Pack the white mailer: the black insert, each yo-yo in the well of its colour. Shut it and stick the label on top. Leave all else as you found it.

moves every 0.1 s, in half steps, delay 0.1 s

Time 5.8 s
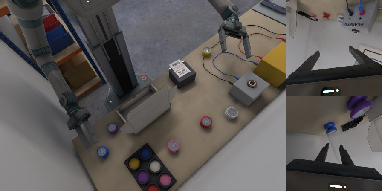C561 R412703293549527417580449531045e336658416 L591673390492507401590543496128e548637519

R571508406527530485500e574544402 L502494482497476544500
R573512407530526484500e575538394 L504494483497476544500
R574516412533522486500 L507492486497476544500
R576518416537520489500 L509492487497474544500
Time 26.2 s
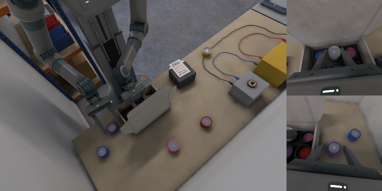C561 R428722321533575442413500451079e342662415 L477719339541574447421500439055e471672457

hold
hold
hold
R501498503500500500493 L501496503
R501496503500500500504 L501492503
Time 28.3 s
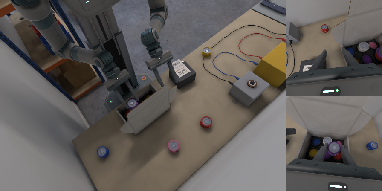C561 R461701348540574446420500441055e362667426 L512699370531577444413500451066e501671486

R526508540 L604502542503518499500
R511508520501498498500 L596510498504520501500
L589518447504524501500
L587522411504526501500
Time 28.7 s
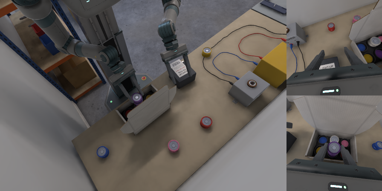C561 R465702355541574447421500439055e365666432 L528700376525578443408501460085e521663498

L583526392503528502500
L581526384503528502500
L575522379502524501500
L565518375502520501500
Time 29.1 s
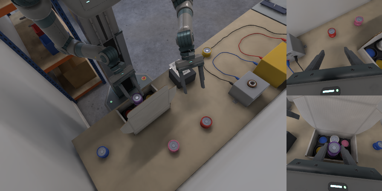C561 R465703354541574447421500439055e365666432 L542704360516579441403500475085e536659486

L547512367502512501500
R497498501 L534508361502502501500
L521512366503496499500
L513520378503494499500
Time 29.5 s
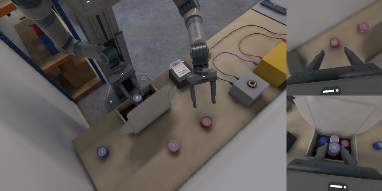C561 R465703355541574447421500439055e365666432 L551707339512580441402500480085e542656466

L509530409
L504536440
L501532470500498500500
L500520486
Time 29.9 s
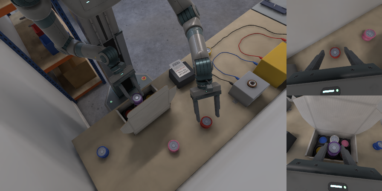C561 R465703354541574447421500439055e365666432 L553712324513581443402500478085e539656449

hold
hold
L497500501
hold
hold
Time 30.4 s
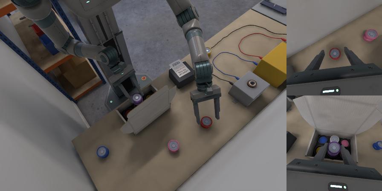C561 R465703354541574447421500439055e365666432 L553714323513581443402500478085e538656446

hold
hold
R497498501 L497498501
R496498499 L496498499
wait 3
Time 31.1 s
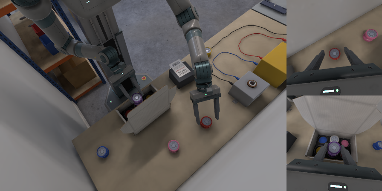C561 R465703354541574447421500439055e364666432 L552714323513581443402500478085e537656446

hold
R499508502 L499504502
R500518500 L499510502
R498538499 L499524502
R498554499 L499534502
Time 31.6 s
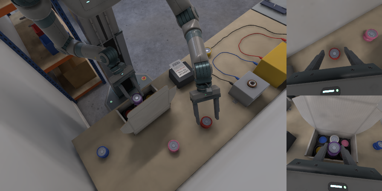C561 R465704354541574447421500439055e364666432 L552715323513581443402500478085e537656446

R497562501 L499534502
R497562501 L497528501
R499554502
R499544502 L498508503500500500464
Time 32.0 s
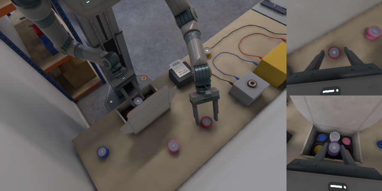C561 R465713354541574447421500439055e363665432 L552720323513581443402500478085e536657446

R499532502
R498522503 L499500502
R496520502
R493518503503502502510e498502492 L498496499
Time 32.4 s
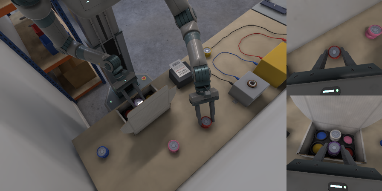C561 R466717354542573446421500439056e364665432 L552721323513581442402500478055e535657446

Re498502492 L498486499500500500493
L499470502500500500504
R499496502 L496442509
R499492502 L493422522
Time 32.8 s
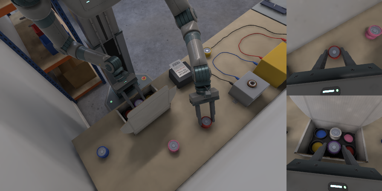C561 R465720354541574447421500439066e363665431 L552720323513581443402500478055e536657446

R499484502 L481416550500498500500e525496548
R499472502 L470422579
R499452502 L461434607500496500500
R497430501 L456442622500496500500
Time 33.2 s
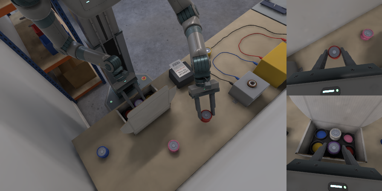C561 R465718354541574447421500439066e363665431 L550708329513581443403500477055e539656453

R491414492500502500500 L450450630500494500500
R484412484 L448454627500492500500e496506609
R484434484 L459468593e518488577
R488462489500502500500 Le546468539
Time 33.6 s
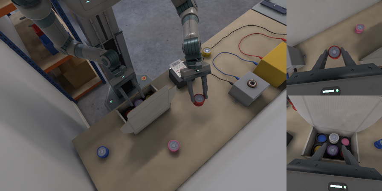C561 R464706353540574447420500440066e364666431 L543700349515581443403500474055e539658470

R495484494 Le568452510
L496498507e577444494
Le577440487
Le574438483
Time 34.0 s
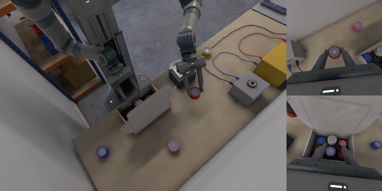C561 R463702352540575447420500440066e365666431 L540698355516581444404500472055e548652475

Le570438480
Le567436476
Le562436472
Le559436470
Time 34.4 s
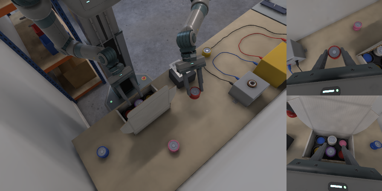C561 R463702352540575446420500440066e365666431 L540698355516581443404500472055e559643472

Le553436468
R497498501500500500519 Le550438466
R482496480501504498500 L481492524500496500500e535456485
R458494452503510499500 L457486563500488500500e511486512
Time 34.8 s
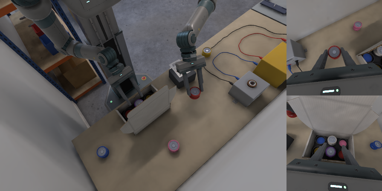C561 R463702352540575446420500440067e365666431 L540698355516581443404500472055e568633468

R433496421504516501500 L433482595500480500500e487516537
R418502401503520502500 L417478611500476500500e470536545
R409508392505522503500 L406482596500476500500e455554527
R405510387505524503500 L397486566500478500500e442568497
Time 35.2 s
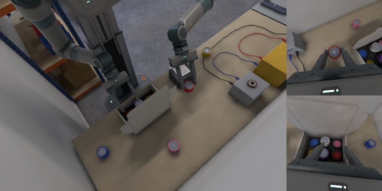C561 R455701342536576445416501446085e362667425 L532696367521581445407500464055e568633472

R405512384505524503500 L385496523500482500500e423582457
R405512384506524502500 L376502483500484500500e406588421
R405512384505524503500 L369506457500486500500e390588399
R403512386505524503500 L364508444500488500500e381582390
